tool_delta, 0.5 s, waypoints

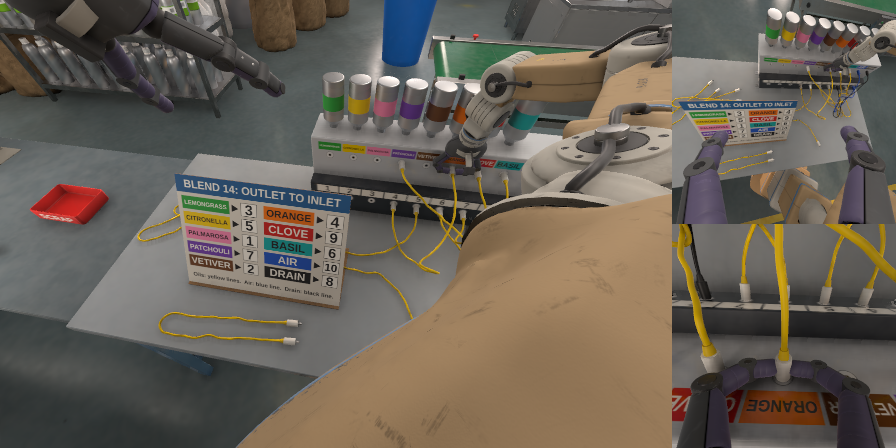R 325 528 592, 5 97 26, -98 0 17, 9, tips 0 -14 128, 0 12 128. L -134 148 291, 33 81 48, 94 -25 -22, 126, tips 0 75 146, 0 -74 147. Base. Head -45 52. Camera 702, 0 79 61, 100 0 0

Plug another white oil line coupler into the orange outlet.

R499500500500499501491t500516490i500474481 L501500501500500500500 B500500500
